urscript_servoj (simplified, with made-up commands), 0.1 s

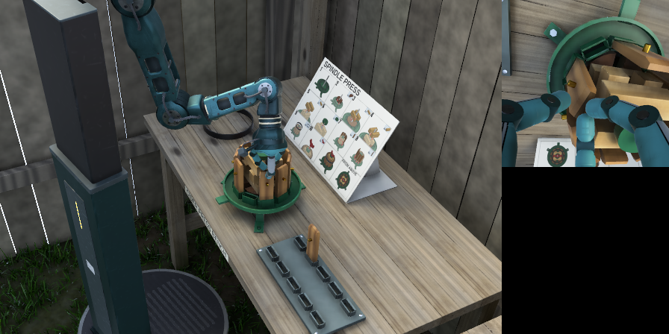R joints 43 6 108 -31 -106 -112, 298 -247 189, 9 15 -98, 52 83 18, 14, tips 0 -26 153, 8 5 151, -9 5 150. Torso joints 835. Base. Camera -620 -1279 1302, 50 60 -63, 77 -64 1
servoj([0.7586, 0.1058, 1.8881, -0.5335, -1.8450, -1.9589])
rq_move(231)
set_thumb([0.000, -0.026, 0.153])
set_index([0.008, 0.005, 0.151])
set_middle([-0.009, 0.005, 0.150])
set_torso([0.835])
set_base([0.000, 0.000, 0.0000])

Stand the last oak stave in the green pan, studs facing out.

servoj([0.7819, 0.1059, 1.9266, -0.5144, -1.8938, -1.9017])
rq_move(211)
set_thumb([0.000, -0.024, 0.153])
set_index([0.020, 0.011, 0.153])
set_middle([-0.020, 0.011, 0.152])
set_base([0.000, 0.000, -0.0002])
